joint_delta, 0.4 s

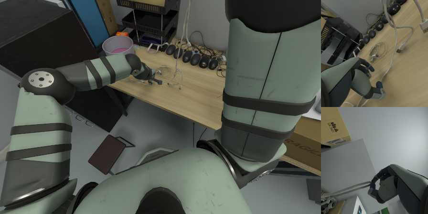R joints 157 -15 -55 18 -48 -87 56, 472 -254 1387, 16 -61 -77, 65 -52 55, 0, tips 13 33 91, 16 44 92, 5 38 53, -9 36 47. L joints 107 -2 70 79 48 10 -39, 545 -122 793, 3 -2 -100, -84 54 -4, 21, tips 14 -16 90, 14 -62 91, 5 -37 63, -8 -34 56. Torso joints 568. Camera 115 -22 1283, 45 -16 -88, -33 -94 0

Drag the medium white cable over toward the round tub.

R500500501500501499499501t502508495i501493496m500500500r500499501 L462459473448493516515495t500495500i500504500m499500500r500500499
